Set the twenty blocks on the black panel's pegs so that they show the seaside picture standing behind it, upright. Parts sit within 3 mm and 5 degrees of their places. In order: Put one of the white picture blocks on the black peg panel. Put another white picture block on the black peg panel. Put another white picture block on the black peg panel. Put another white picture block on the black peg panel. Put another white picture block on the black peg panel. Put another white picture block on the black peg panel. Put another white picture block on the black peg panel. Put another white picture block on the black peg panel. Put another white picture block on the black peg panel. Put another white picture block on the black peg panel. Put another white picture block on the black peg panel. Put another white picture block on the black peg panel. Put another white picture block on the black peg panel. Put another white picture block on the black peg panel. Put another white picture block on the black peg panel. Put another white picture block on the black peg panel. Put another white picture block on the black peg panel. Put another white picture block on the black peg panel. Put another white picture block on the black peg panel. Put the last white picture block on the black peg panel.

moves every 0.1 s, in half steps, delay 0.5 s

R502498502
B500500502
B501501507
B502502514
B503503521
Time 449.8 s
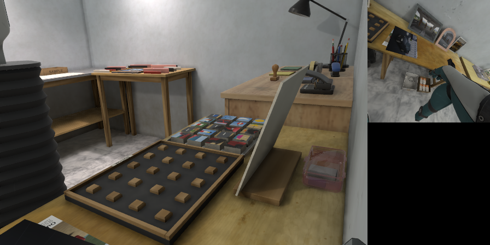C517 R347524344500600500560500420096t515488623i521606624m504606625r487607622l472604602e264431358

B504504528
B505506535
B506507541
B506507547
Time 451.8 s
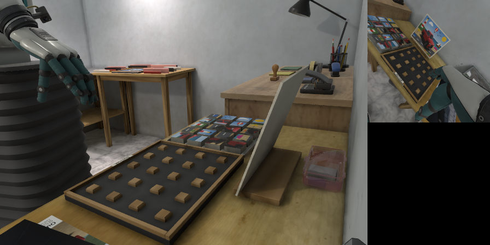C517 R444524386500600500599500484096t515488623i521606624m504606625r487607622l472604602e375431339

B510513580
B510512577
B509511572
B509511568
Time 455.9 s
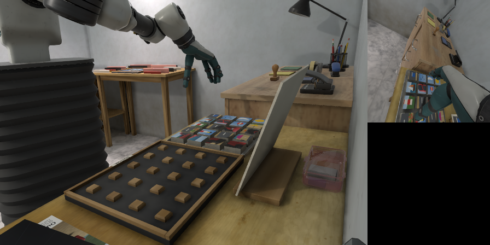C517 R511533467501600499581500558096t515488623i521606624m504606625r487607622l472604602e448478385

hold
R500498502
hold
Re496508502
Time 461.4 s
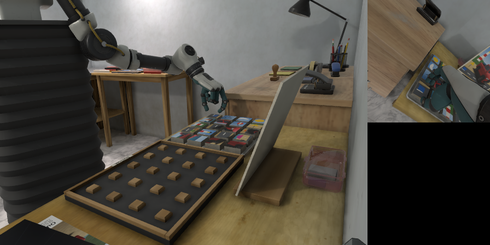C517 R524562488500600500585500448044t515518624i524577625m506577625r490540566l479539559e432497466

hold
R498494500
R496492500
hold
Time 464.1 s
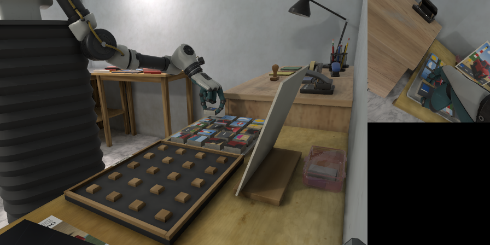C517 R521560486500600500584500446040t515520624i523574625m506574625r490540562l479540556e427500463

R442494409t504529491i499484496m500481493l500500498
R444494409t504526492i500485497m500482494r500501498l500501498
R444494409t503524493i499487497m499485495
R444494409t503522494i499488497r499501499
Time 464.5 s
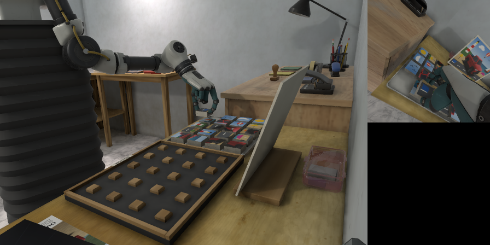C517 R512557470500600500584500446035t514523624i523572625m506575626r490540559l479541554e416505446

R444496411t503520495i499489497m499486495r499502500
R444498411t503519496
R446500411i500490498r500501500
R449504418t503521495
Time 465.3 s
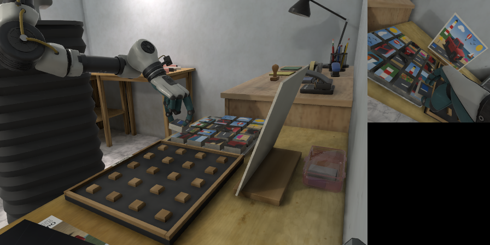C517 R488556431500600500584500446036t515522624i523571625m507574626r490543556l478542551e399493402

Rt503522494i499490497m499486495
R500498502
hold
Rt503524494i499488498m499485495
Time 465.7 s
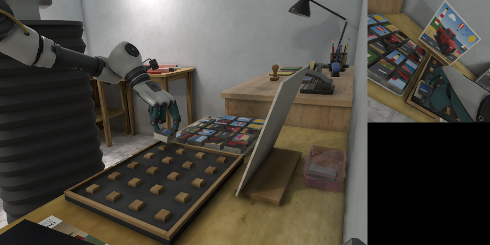C517 R481557419500600500584500446036t515522624i524571625m507574626r490543556l478542551e397482389

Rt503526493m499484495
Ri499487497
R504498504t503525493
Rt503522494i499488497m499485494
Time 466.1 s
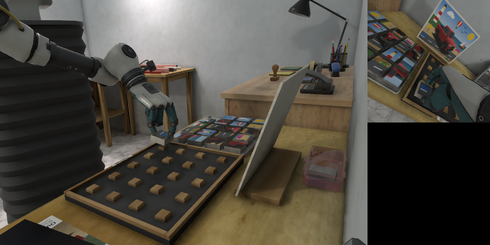C517 R480558418500600500584500446036t515522624i524571625m507574626r490543556l478542551e396482389

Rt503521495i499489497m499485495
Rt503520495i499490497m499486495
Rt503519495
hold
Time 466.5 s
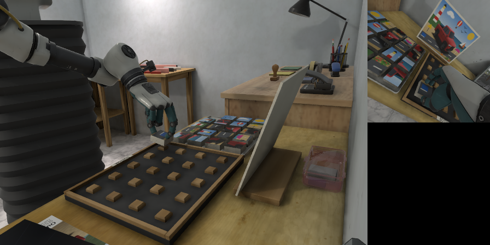C517 R480558418500600500584500446035t515522624i523571626m507574626r490543556l478542551e396482389

R498498504495500491500t502520495
R491502509483502476500t502523494i500489498m499486495
R487508511479504471500t502524493i500488497m499485494
R491514511486502482500
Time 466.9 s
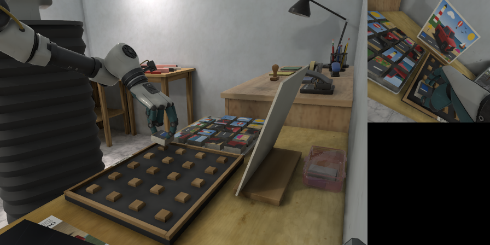C517 R481558418500600500584500446035t516522624i523572625m506574626r490543556l478542551e397482389

R497518506
R502516502t502524494m500485495
R502514500500500500500
R502508500
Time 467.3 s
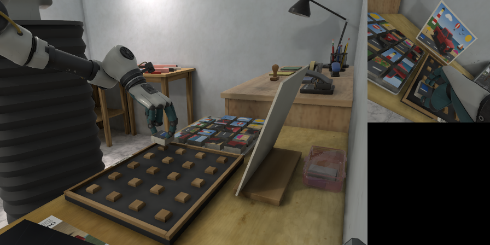C517 R480558419510599493583488446035t516522624i524571625m506574626r490543556l478542551e389487396

R500504502t502522494i498489497
Rt502521495i498490498m500486495
hold
Rt501521494m500488496
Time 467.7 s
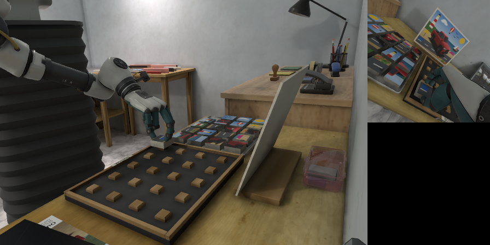C517 R479562419514598489582482446035t516522624i524571625m506574626r490543556l478542551e388490400

hold
Rt501516496i500492498m500491497
R500496502t501505499i500497499m500496499
R498494502t501498500i500501500m500501500
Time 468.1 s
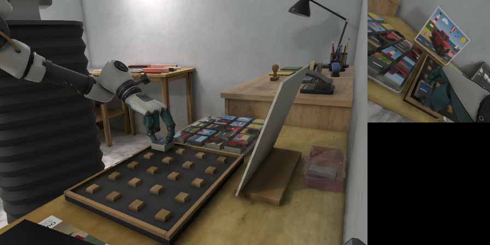C517 R480563419515598489582482446036t516522624i524572626m506574626r490543556l478542551e388490400

Rt501496500i500503500m500503500
R500494502t500495500i500505500m500505500
R500488502t500493501i500507500m500505500r500498503l500498504
R502480502502500502500i500505500m500502500r500497504l500499503
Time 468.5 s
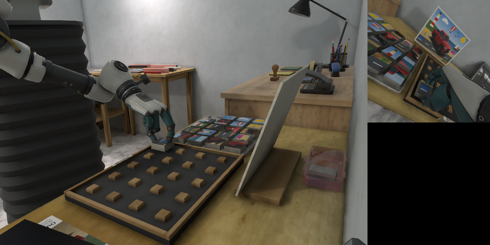C517 R479563419514598489582482446036t515523624i523572626m506575626r490543556l478542551e388490400

R506470501512500516500t500497500m500500499r500498507l501498506
R514466504521500529500l500500503
R524472521517500526500r500500504l500500503
R536486540509500513500t499500500r500500502l500500502
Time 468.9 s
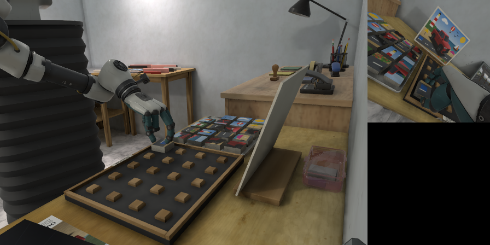C517 R479562419514598489582482446046t516517624i523577626m506579626r490542557l478541551e387490399

R553494562502500502500r500500502
R566498576r500500502
R573500583l501500501
R575502583
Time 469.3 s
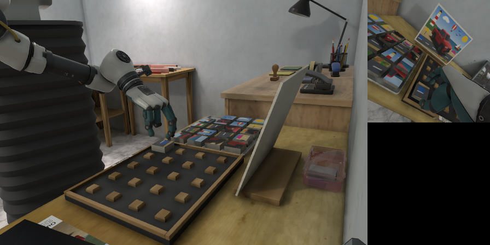C517 R480557420503600498584497445050t516514624i524580626m506579625r490540563l478540556e396484391

R575504581
R575504581l500499501
R573504581
R573504583
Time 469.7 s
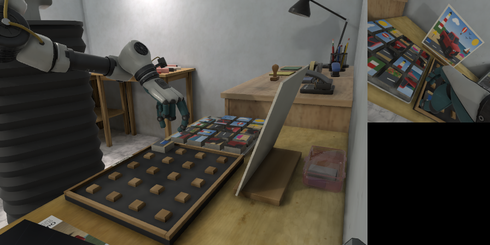C517 R491557432500600500584500445050t515514624i524580626m506579625r490540566l478540558e403496407

R573504581500498500500
R575504581
R573506581
R571506581500500498500
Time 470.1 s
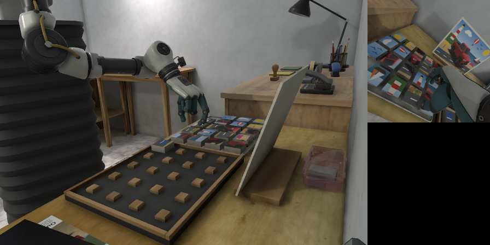C517 R507558448500600500584500445050t515514624i524580626m506579625r490540566l479539559e414503429

R566506574
R555506563
R539506545
R523504527
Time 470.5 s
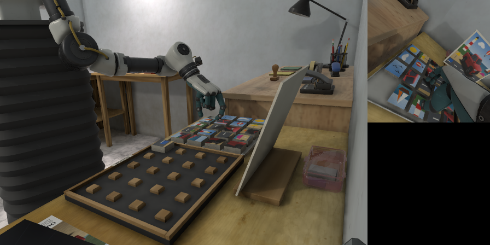C517 R523560466499600500584501446050t515514624i524580626m506579625r490540566l478539560e428501449

R509500511
hold
hold
R498496500
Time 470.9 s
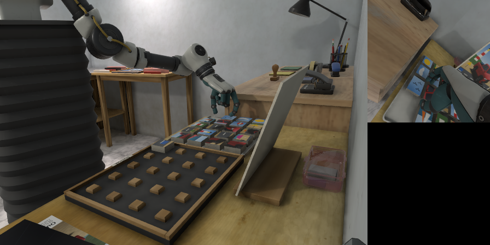C517 R535562479499600500584500446050t515514624i524580626m506579625r490540566l478539560e441493464

hold
R498502500498500498500
R496512500498498496500
R492518501498498496500
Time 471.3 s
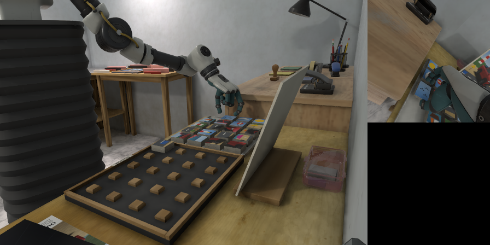C517 R537562480500600500584500446050t515514624i524580626m506579625r490540566l478539560e443492466

R492516501
R492510503
R491508505
R491506505
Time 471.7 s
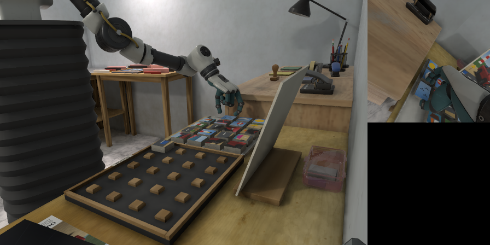C517 R537563480501600499584499446050t515514624i524580626m506579625r490540566l478539560e443492466

hold
Rt500510500i500490500m500490500
R498496502t501510499i500495499m500496499r500500499l500501499
R500492502t500504500i500496500m500497500r500500499l501500500
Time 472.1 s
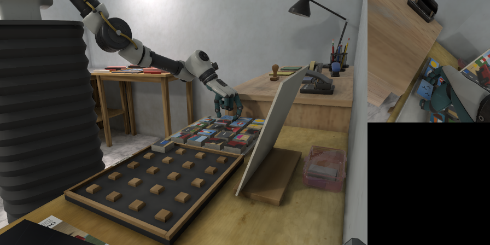C517 R536567480502600499584498446050t515514624i524580626m506579625r490540566l478539560e443492467

R498480502t501512498i499494499m500495499l501500499
R498466500t502526493i499486497m500487496r500500497l500500498
R498456500502500502500t504539486i498479494m499481493l501500497
R498450500502500504500r500500497
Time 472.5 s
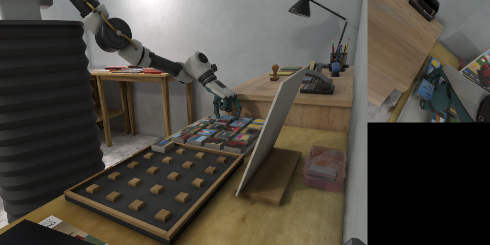C517 R535567481502600499584498446043t515517625i524576626m506575625r490540566l478539560e443492467

R498448500t504539486i498479494m499480493r500500497l501501498
R498456500i498479495l500500498
Rr500500497l500500498
R496490500t504537487m500481494r500500497l500500498
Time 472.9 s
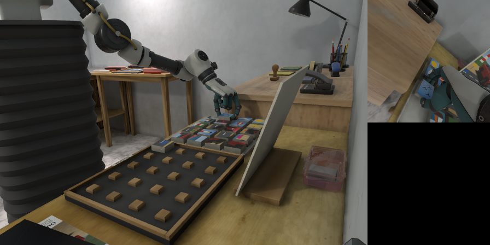C517 R536562481502600500584499446040t515520624i524575625m506574625r490540563l479539557e441493466

Rt503536488i498480496m500482495l500501498
Rt503534489i498481496m500483495r500501498l500501498
Rt503533490i498482496m500484495r500501498l500501498
Rt503531491i499483496
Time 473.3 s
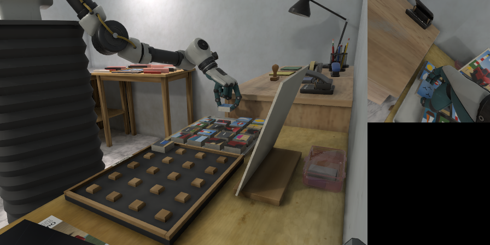C517 R536555481500600500584500446040t515520624i524574625m506574625r490540561l479539555e440494464

Rt502529491i499484496m499485495r500501499l500501499
R496496500t502528492m499486495l500501499
Ri498485497m499486496r499501499
Rt503529492r499501499
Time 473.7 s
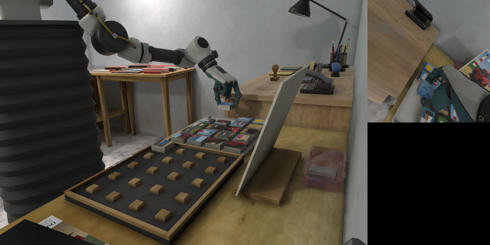C517 R535555481500600500584500446040t515520624i523575626m506574625r490541558l478540552e440494464

Rt503531491i498484496m500485495r500502499
hold
hold
Rm499485495 B500494498
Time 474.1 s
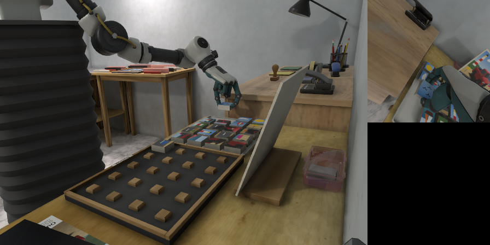C517 R535555481500600500584500446040t514519624i524574626m506574625r490542556l478542551e440494464

B499484495
B498472492
Rt504532490 B498463489
B498457487
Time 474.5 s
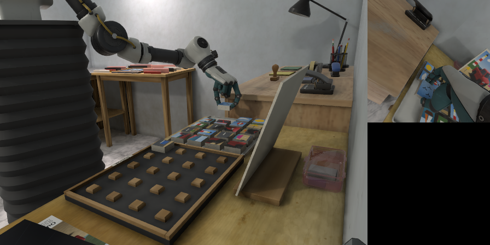C517 R535555481500600500584500446040t514519624i524574625m507574625r490543556l478542551e440494464

B498455486
B498458488
B498463489
B498472491
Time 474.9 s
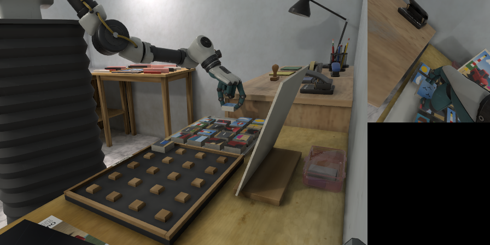C517 R542554466500600500583500444040t515519624i524574625m506574625r490543556l478542551e445494454

B499483494
hold
hold
hold
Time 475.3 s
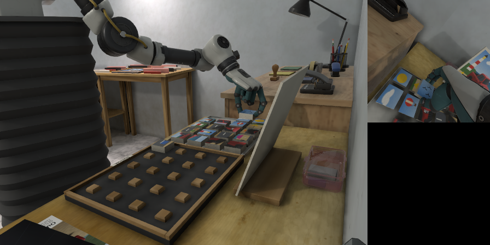C517 R550555447500600500581500442040t515519624i524574625m506574625r490543556l478542551e454494436

hold
hold
hold
hold
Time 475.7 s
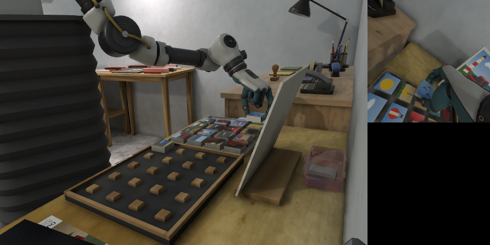C517 R552555442500600500581500441040t515519624i524574625m506574625r490543556l478542551e455494432

hold
hold
hold
hold
